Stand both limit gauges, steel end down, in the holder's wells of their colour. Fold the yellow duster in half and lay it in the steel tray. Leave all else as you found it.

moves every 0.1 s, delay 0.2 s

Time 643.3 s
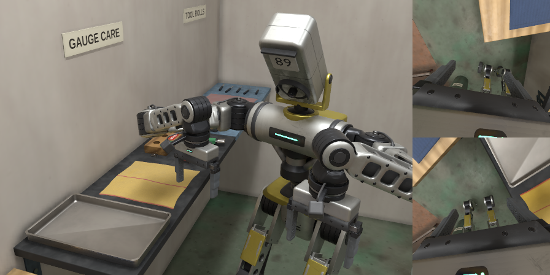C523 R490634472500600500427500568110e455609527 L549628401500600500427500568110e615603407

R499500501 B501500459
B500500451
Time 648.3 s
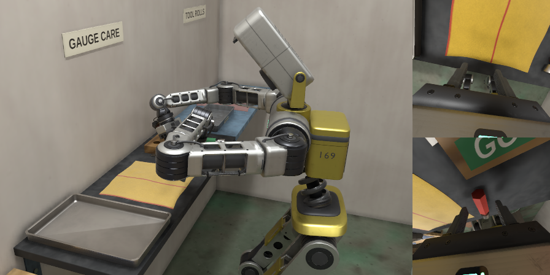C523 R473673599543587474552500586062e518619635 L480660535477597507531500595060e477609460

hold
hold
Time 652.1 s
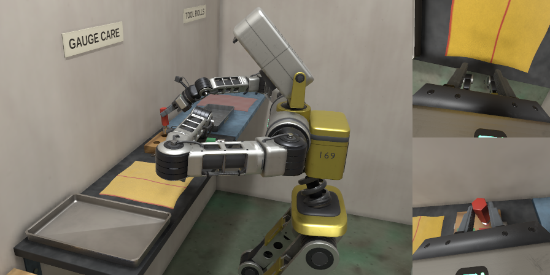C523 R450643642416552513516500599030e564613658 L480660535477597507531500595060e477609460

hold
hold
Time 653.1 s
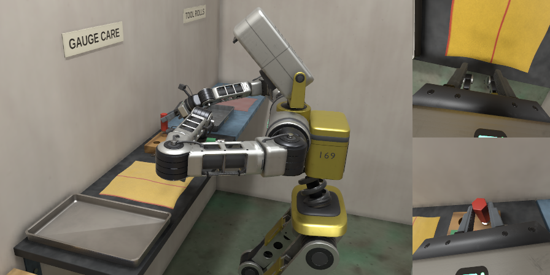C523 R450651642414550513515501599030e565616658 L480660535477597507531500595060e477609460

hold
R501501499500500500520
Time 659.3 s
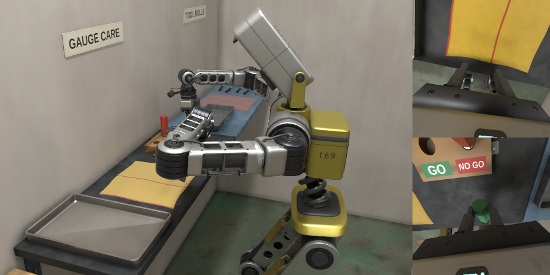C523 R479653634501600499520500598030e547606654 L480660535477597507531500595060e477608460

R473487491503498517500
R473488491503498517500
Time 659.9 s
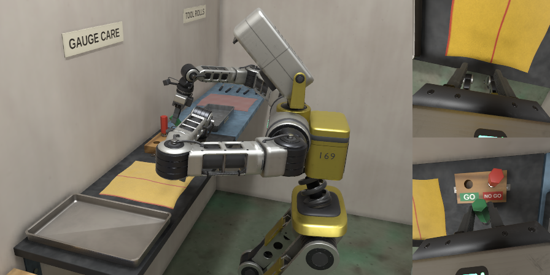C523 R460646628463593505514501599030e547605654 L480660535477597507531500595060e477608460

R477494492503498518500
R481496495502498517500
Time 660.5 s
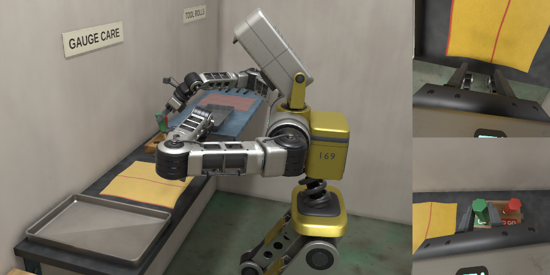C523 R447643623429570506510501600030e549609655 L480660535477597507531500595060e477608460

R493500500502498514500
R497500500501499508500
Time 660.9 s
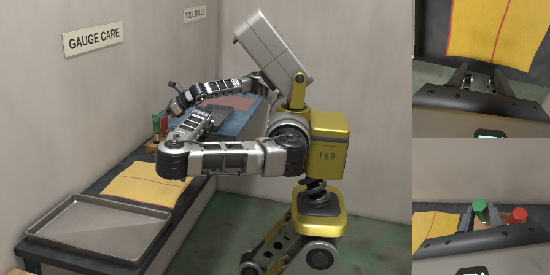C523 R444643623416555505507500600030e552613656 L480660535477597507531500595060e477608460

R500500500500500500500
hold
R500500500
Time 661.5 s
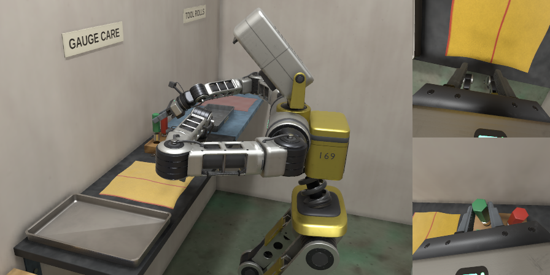C523 R443644623416555505507500600030e552613656 L480660535477597507531500595060e477608460

R500513500
R500514500
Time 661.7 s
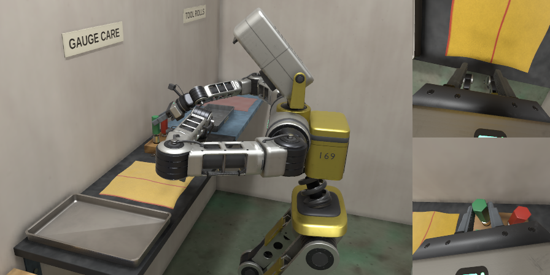C523 R443647623416555505507500600030e552614656 L480660535477597507531500595060e477608460

R500514500e500502500
R501508500e500499500
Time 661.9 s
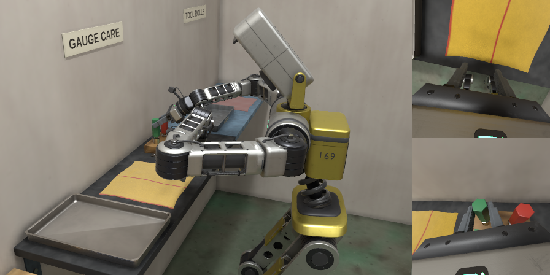C523 R443650623416555505507500600030e552615656 L480660535477597507531500595060e477608460

R501502500
hold
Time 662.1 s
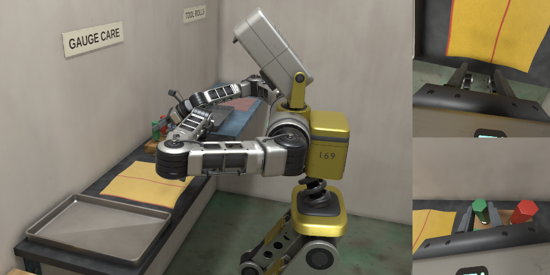C523 R443652623416554505507500600030e552615655 L480660535477597507531500595060e477608460

hold
R501501500500500500520 L494500508500501499492
R501501500500500500532 L489501514499501499490
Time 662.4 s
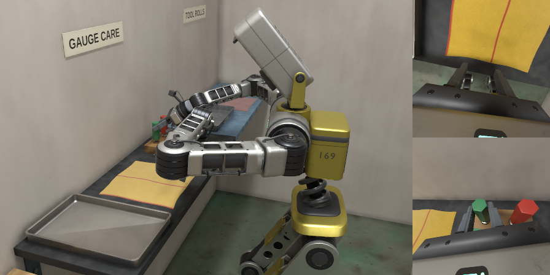C523 R443652623416554505507500600030e552615656 L480660535477597507531500595060e477608460

R502501500 L491502512499500499500
R505500500 L495503507
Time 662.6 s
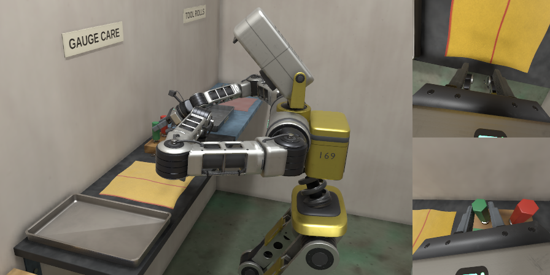C523 R443652623416554505507500600061e552615656 L478660537478597507532500595050e476608463

R515495499500501498500 L496504505
R522491495499501495496 L496504505500500500495
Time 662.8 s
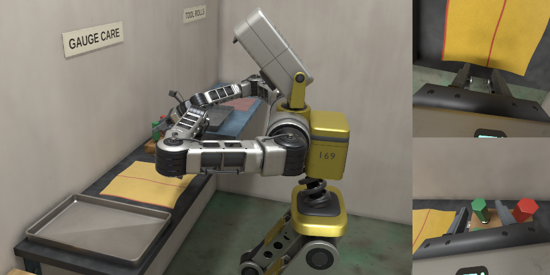C523 R444652623416554505507500600062e553615656 L477661540479597506532501595050e476609465

R517491481498502492500 L496503505
R505495466498504489494 L496503505
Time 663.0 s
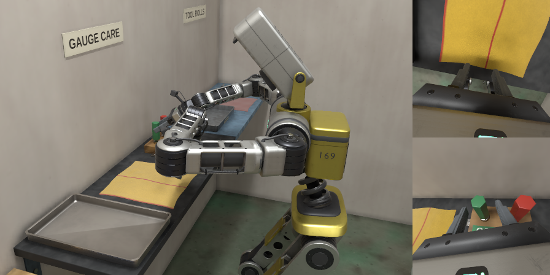C523 R449650622418557506507500600060e556614657 L476662541479597506532501595045e476609466

R490501457498504488500 L496504505500500499500
R480506454498504488496 L496504505500500499497
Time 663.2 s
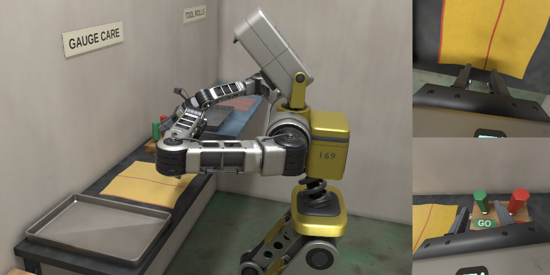C523 R451649615423564507510501599054e550613655 L475662542479597506532501595045e476609467

R476508455498504489500e443493471 L497503504e500501501
R475510455498503490496 L497503503
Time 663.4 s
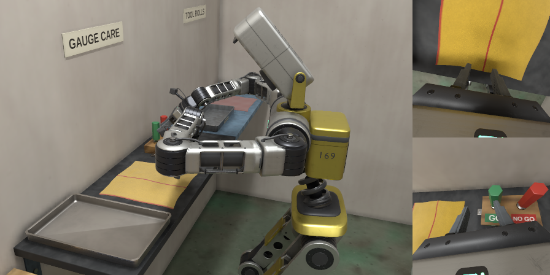C523 R448650608428569508513502599050e538612650 L474663543480598506532501595042e476610468

R474512456498503490500 L498503503
R474514458499503490497 L498503503
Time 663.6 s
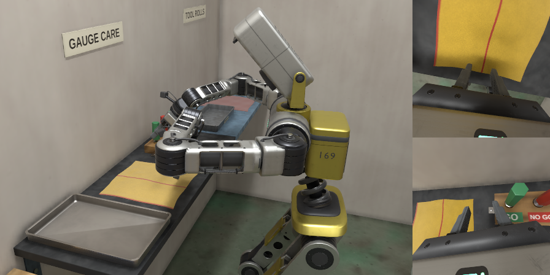C523 R443652598434575509516502599046e527610643 L473664543480598506532500595042e476610468

R473515459499503491500 L498502502
R473517459498503492496 L498502502500501500497
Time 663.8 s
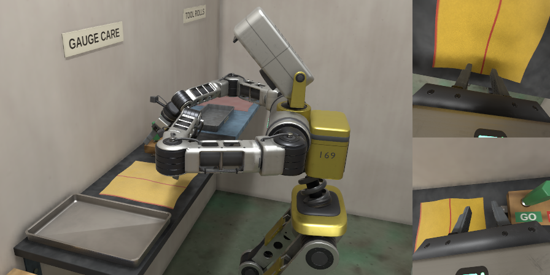C523 R437655588440580510518502598043e517610633 L473665544480598506532501595042e476610469

R474518461498502493500 L498502502
R475517464499502493500 L498503502
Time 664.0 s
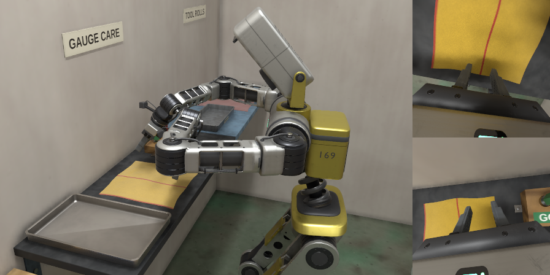C523 R430659577448585511521501598039e509612623 L472665545480598506532501595039e476611469

R480513471499502495500 L499503502
R486509480499501497500 L499502502500500499500
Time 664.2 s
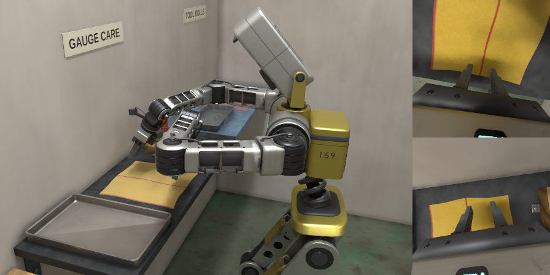C523 R424663569453588511523500597039e503613611 L472666545480598506533501595039e476611470

R493504491 L499501502
R498501497
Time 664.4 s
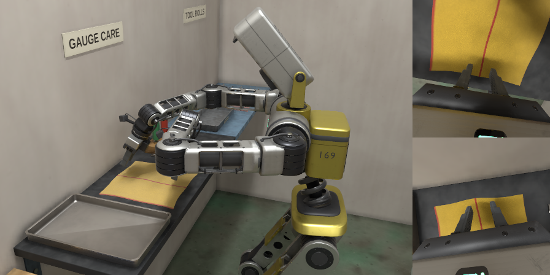C523 R422665564455589511524500597039e501614604 L472666545480598506533501595039e475611470

hold
R500500500500500500500
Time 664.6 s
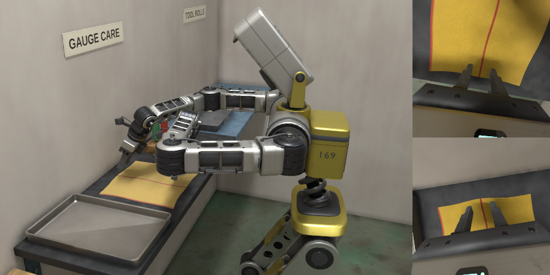C523 R421665563456589511524500597039e501614603 L471666546481598506533500595039e475611470

hold
hold
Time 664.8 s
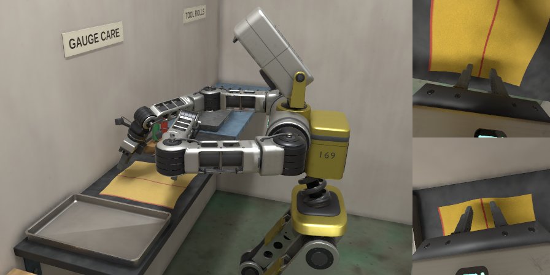C523 R421666563456589511524500597039e501614603 L471666546481598506533500595039e475611470

R498511501 L500511500
R497522501 L499522499
R498525500 L499525499
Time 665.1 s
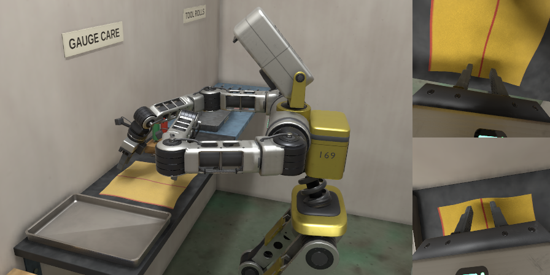C523 R420667563456589511524500597039e501615603 L472668546480598506533500595039e475612470

R499520500 L500521500
R499512500 L500512500
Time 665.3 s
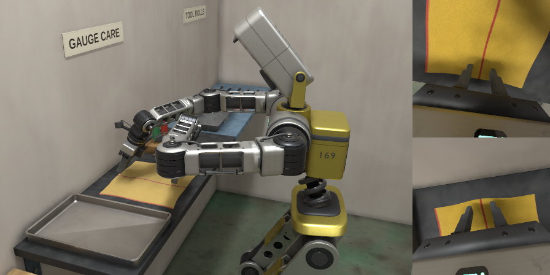C523 R420672563456589511524500597039e501618602 L471673545481598506533501595039e476615470

R500505500500500499489 L500504500500500499489
L500504500500500499500
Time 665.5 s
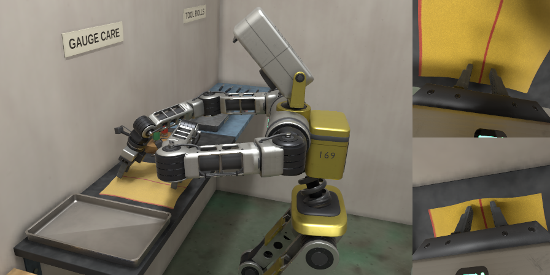C523 R420675563456589511524500597039e501619601 L471676546480598506532500595039e476616470

R500502500500500500490 L500503500500500500490
hold
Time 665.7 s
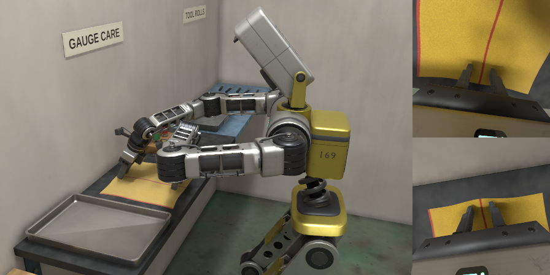C523 R420675563456589511524500597029e501619601 L471676546481598507532500595039e476616470

R500503500499500499490
hold
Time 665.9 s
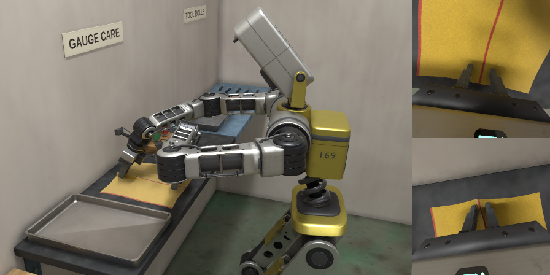C523 R420675563456589511524500597019e501619601 L471676546480598506532500595039e476616470

R500502500500500500495 L500504500500500500490
L500504500500500500490
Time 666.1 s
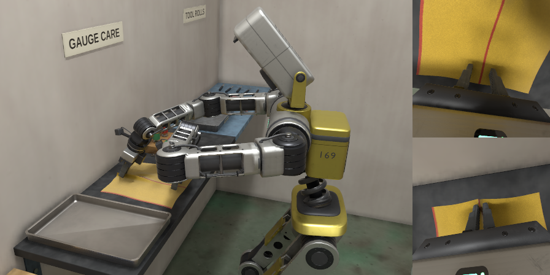C523 R420675563456589510524501597009e501619601 L471676546480598507532500595030e476616470

R499503500500500499500 L500504499499500499490
L500504499499500499490
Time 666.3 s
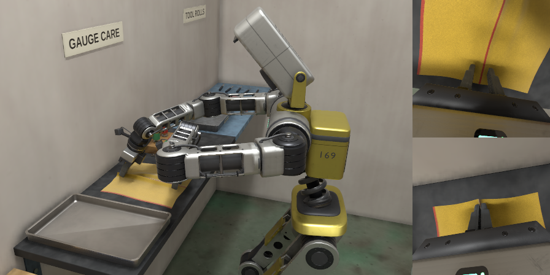C523 R420675563456589511524500597002e501619602 L471676546480598507532500595020e476616470

R500502500500500500500 L500503500500500500494
L500503500500500500494
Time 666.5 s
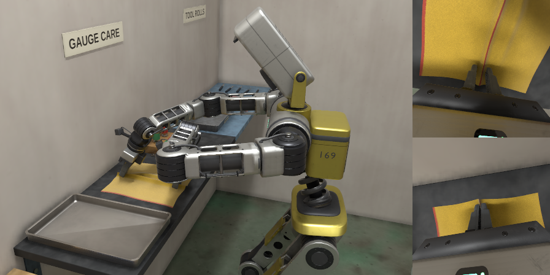C523 R420675563456589511524500597002e501619601 L471676546480598506532500595011e476616470

hold
hold
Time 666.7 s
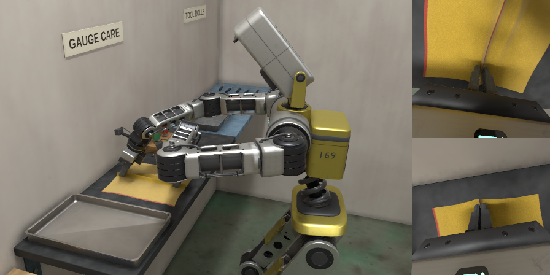C523 R420675563456589511524500597002e501619601 L471676546480598507532500595002e476616470

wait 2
R500490501500502500500 L497491496500503500500
R501477501500504500500 L495478492500505500500
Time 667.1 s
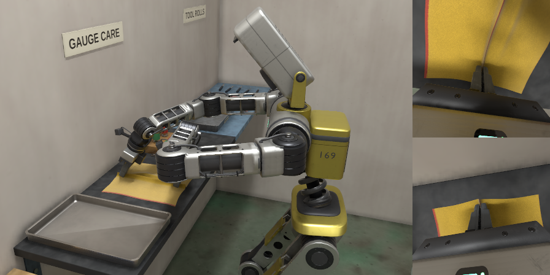C523 R420675563456589511524500597002e501619601 L471676546480598506532500595002e476616470

R502463502500507500500 L493464489500508500500
R503456503500510500500 L491457487500511500500
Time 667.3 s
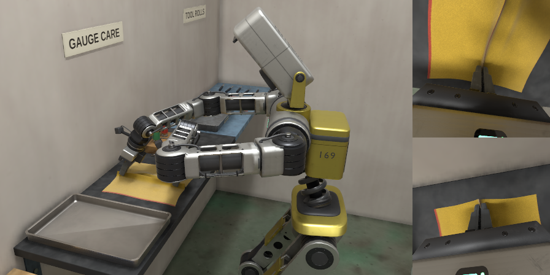C523 R420671563456589512527500596002e500617602 L470672544481598507536500593002e476614468

R503456503500512500500 L488456483500514500500
R503459503500513500500 L486458480500516500500
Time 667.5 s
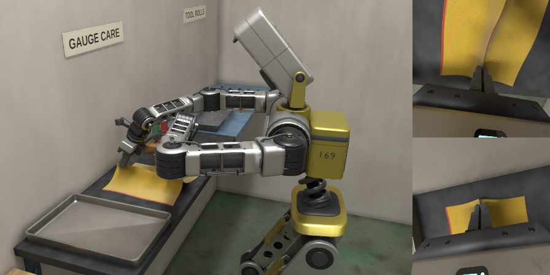C523 R421659564457589516536501593002e500611601 L468660540481598510546500589002e476609464

R504463503500514500500 L485463479500517500500
R504468505500515500500 L484468478499517500500
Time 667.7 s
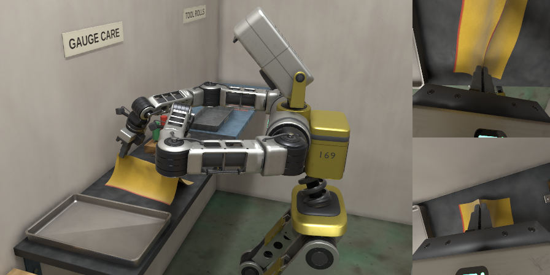C523 R421650565459589520545501589002e500607600 L464651536483598512557500582002e477605459

R504471504500516499500 L484471478499517500500
R504473504500515499500 L485473479500517500500
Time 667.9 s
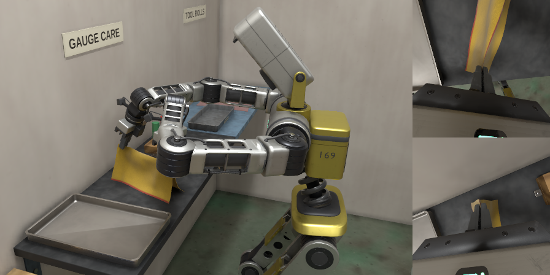C523 R422643566462589525556501583002e500603598 L461644531485598514567500574002e479603454

R504478503500512500500 L488478482500514500500
R503483503500509500500 L491484486500511500500
